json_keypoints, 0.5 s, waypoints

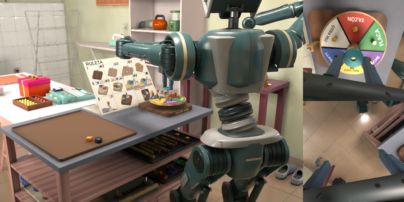R 330 -254 249, 0 0 -100, 0 100 0, 110. L 493 106 129, -1 0 -100, -95 -33 0, 43. Base. Camera -1065 612 530, 93 -25 -28, -26 -97 -1
{"right": {"points": [330.4, -253.6, 369.0, 330.4, -318.6, 249.0, 330.4, -188.6, 249.0]}, "left": {"points": [493.7, 105.6, 248.7, 463.0, 95.8, 128.8, 522.9, 116.5, 128.6]}, "base": [0.0, 0.0, 0.000]}

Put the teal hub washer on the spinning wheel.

{"left": {"points": [493.8, 105.7, 234.0, 467.8, 97.5, 114.1, 518.4, 115.0, 113.9]}, "base": [-0.1, 0.1, 0.000]}
